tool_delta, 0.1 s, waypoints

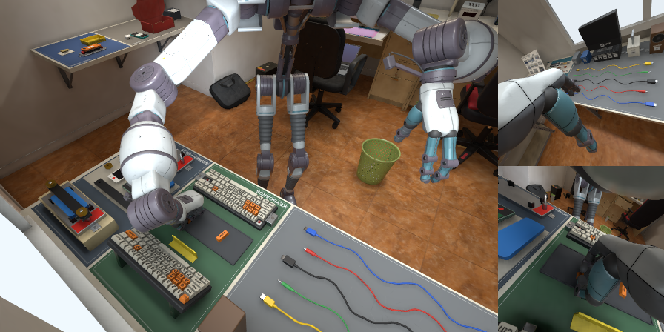R -198 713 483, -10 99 6, 59 1 81, 0, tips 24 42 133, 27 71 135, 9 54 84. L 400 432 479, 0 100 0, -8 0 100, 119, tips 21 14 152, 30 -130 154, 6 -130 154. Base. Camera 722, -1 70 72, 100 1 0

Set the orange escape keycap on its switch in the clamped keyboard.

R498504477499500500499t501504498i500497498m500500498 L500500500 B500501500
